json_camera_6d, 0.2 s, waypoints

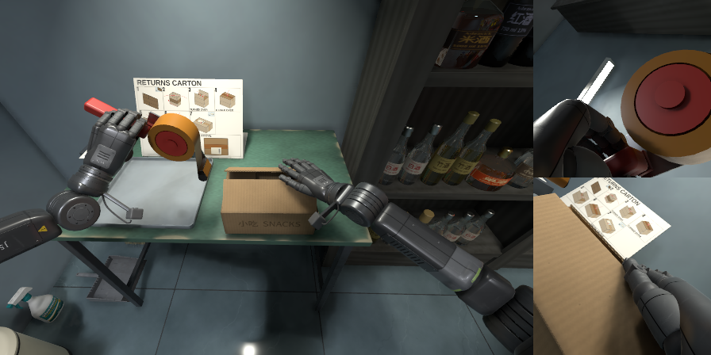R 93 51 670, -23 39 89, -49 -84 24, 28, tips 54 105 73, 27 142 99, 4 153 102, -18 144 97, -40 123 85. L -300 -121 547, 5 -64 77, -53 64 56, 16, tips 13 -29 124, 19 -60 124, 4 -61 125, -12 -62 121, -27 -61 109. Base. Head 3 41. Camera 1363, 0 -72 -70
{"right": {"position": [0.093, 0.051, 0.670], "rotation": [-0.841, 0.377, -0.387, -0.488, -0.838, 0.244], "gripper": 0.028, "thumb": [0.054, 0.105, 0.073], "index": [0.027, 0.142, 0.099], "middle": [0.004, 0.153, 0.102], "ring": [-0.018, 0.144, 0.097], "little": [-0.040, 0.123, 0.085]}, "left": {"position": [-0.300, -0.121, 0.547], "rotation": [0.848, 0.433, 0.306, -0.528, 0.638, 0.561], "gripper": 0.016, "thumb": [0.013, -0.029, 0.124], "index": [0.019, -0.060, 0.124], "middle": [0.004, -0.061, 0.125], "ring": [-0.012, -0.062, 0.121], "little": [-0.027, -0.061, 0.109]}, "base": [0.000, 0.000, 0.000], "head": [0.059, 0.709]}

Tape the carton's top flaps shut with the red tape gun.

{"right": {"position": [0.093, 0.085, 0.695], "rotation": [-0.835, 0.389, -0.390, -0.502, -0.828, 0.250], "gripper": 0.029, "thumb": [0.056, 0.104, 0.074], "index": [0.027, 0.144, 0.095], "middle": [0.004, 0.153, 0.102], "ring": [-0.018, 0.144, 0.097], "little": [-0.040, 0.123, 0.085]}, "left": {"position": [-0.330, -0.081, 0.587], "rotation": [0.934, 0.306, 0.186, -0.354, 0.706, 0.613], "gripper": 0.000, "thumb": [0.016, -0.071, 0.104], "index": [0.020, -0.043, 0.117], "middle": [0.005, -0.050, 0.121], "ring": [-0.011, -0.055, 0.119], "little": [-0.027, -0.058, 0.108]}, "base": [0.000, 0.000, 0.000], "head": [0.071, 0.711]}
